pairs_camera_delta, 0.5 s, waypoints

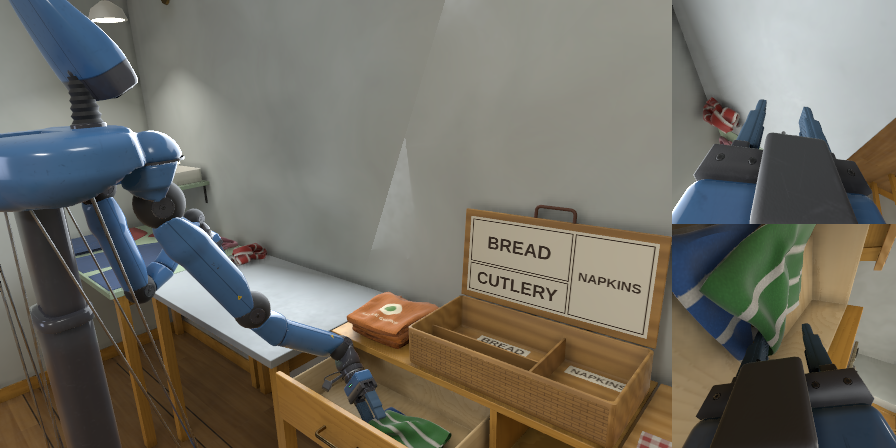R 106 525 1287, 41 71 -58, 34 -70 -62, 50. L -463 150 1880, 24 76 61, -65 59 -48, 49. Base. Camera 1547, -7 -96 -27

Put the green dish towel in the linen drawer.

R: position x=-2 y=+2 z=+0 rotation rx=+0.0 ry=+0.1 rz=+0.1 grip=-10 | L: position x=+0 y=+0 z=+0
